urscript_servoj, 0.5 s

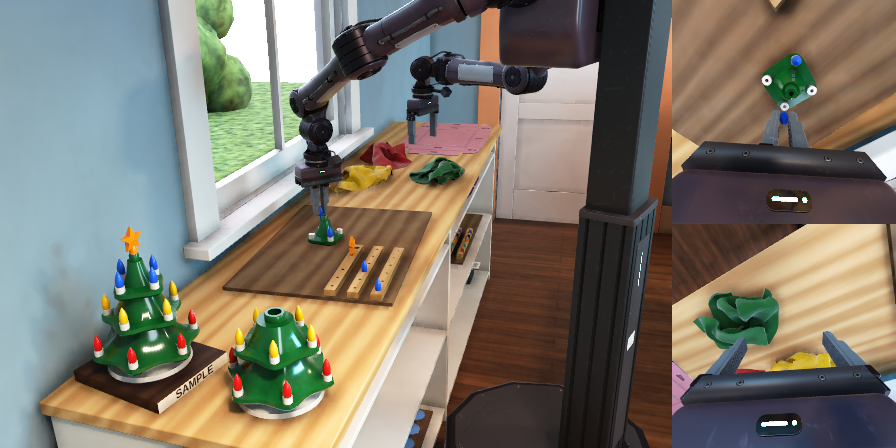R joints 29 6 14 64 -35 -93 20, 582 -311 165, 0 0 -100, 0 100 0, 110. L joints 62 22 -90 46 -63 -11 88, 557 209 81, 0 0 -100, 39 92 0, 12. Torso joints 889. Base. Camera -494 1368 626, 61 -71 -35, -77 -64 -4
servoj([0.5018, 0.1024, 0.2484, 1.1099, -0.6075, -1.6269, 0.3406]) # right
rq_move(0) # right
servoj([1.0743, 0.3897, -1.5700, 0.8050, -1.1077, -0.1930, 1.5377]) # left
rq_move(227) # left
set_torso([0.889])
set_base([0.000, 0.000, 0.0000])

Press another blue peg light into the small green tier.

servoj([0.5029, 0.1026, 0.2480, 1.1078, -0.6072, -1.6263, 0.3404]) # right
servoj([1.0655, 0.3738, -1.5746, 0.7736, -1.0926, -0.1880, 1.5239]) # left
rq_move(255) # left
set_base([0.000, 0.000, 0.0005])
